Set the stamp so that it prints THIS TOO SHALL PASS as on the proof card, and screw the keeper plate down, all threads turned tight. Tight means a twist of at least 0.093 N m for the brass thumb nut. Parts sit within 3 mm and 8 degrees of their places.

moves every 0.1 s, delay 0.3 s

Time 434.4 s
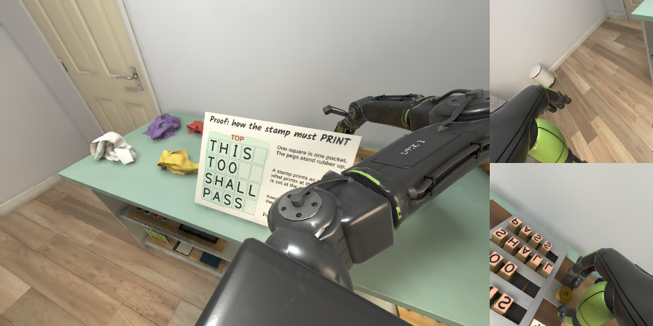C540 R602600406497600501534500594032t515523624i523570625m507570625r490540565l479539558e591530310 L357560235500600500586500449096t515512623i521394624m504394625r487393622l472396602e393552159 E440540

R498502500500465499500
R498501500500470500500
R499500499500477500500
R499499499501488499500
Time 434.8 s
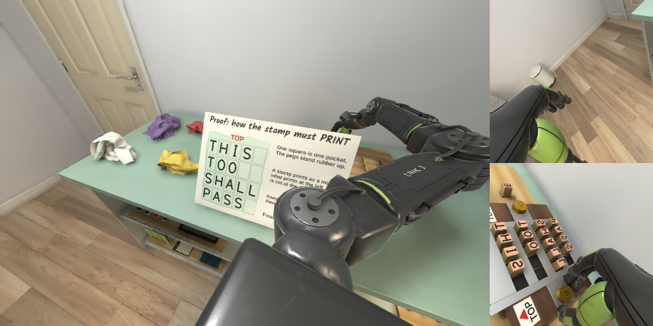C540 R602601406498600501480499598032t515523624i523570625m507570625r490540566l478539559e596547309 L357559235500600500586500449096t515512623i521394624m504394625r487393622l472396602e393552159 E440540

R499499499500496499500
hold
R499499500500500500500
R499499500
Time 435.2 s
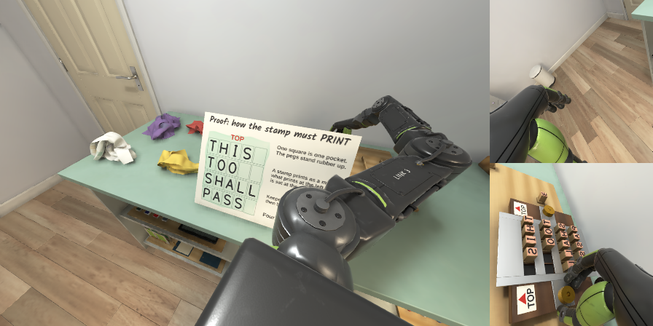C540 R602601406498600501454498589032t515523624i523570625m507570625r490540566l478539559e593554315 L357560235500600500586500449096t515512623i521394624m504394625r487393622l472396602e393552158 E440540

Rt500506500i500495500m500496500
R499499500500503500500
R499499501500506499500i500495500m500496500
R499499500500509499500t500505500i500495500m500495500
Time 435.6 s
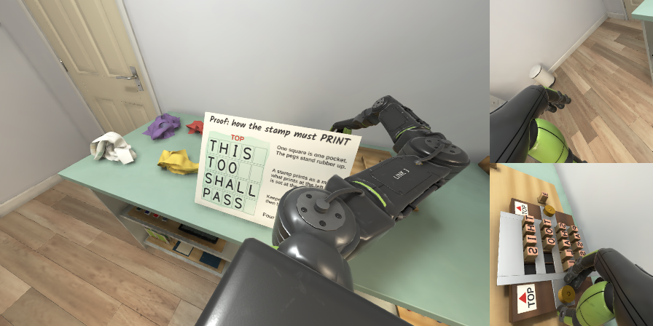C540 R602601406498600501454498589032t515523624i523570625m507570625r490540566l478539559e593554315 L357560235500600500586500449096t515512623i521394624m504394625r487393622l472396602e393552158 E440540

R499499500500512500500i500495500
R499499500500520500500t500499500i500495500m500495500
R499499500500528500500t501502499i500498499m500499500
R499498499500535500500t502510498i499496499m500498499r500500499
